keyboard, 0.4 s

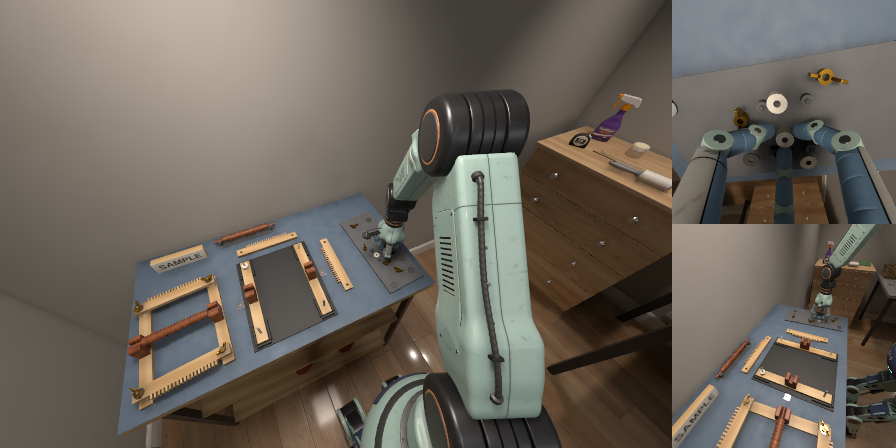R 179 686 496, 0 100 1, 19 -1 98, 24, tips 0 -20 146, 17 10 146, -17 10 147. Base. Camera 710, 0 74 67, 100 0 0

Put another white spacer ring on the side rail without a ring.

> x23 thumb 0 6 0 index -5 -4 0 middle 6 -4 0
